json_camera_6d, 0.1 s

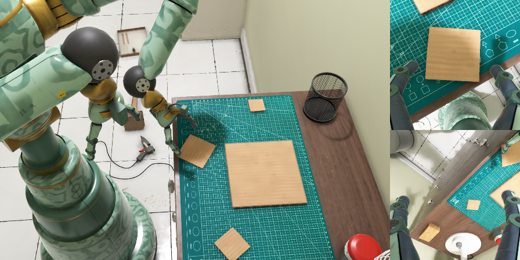R -127 9 603, 0 58 82, 66 -61 43, 83, tips 0 -49 96, 0 49 97. L -20 19 868, 55 69 48, -47 72 -50, 68, tips 0 39 97, 0 -39 97. Camera 763, 0 -58 -82
{"right": {"position": [-0.127, 0.009, 0.603], "rotation": [-0.749, -0.541, 0.382, 0.662, -0.613, 0.431], "gripper": 0.083, "thumb": [0.000, -0.049, 0.096], "index": [0.000, 0.049, 0.097]}, "left": {"position": [-0.020, 0.019, 0.868], "rotation": [0.692, -0.052, -0.720, -0.471, 0.724, -0.504], "gripper": 0.068, "thumb": [0.000, 0.039, 0.097], "index": [0.000, -0.039, 0.097]}}

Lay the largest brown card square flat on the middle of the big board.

{"right": {"position": [-0.127, 0.009, 0.603], "rotation": [-0.749, -0.540, 0.383, 0.662, -0.614, 0.430], "gripper": 0.083, "thumb": [0.000, -0.049, 0.096], "index": [0.000, 0.049, 0.097]}, "left": {"position": [-0.014, 0.024, 0.873], "rotation": [0.692, -0.052, -0.720, -0.471, 0.724, -0.504], "gripper": 0.068, "thumb": [0.000, 0.040, 0.097], "index": [0.000, -0.040, 0.097]}}
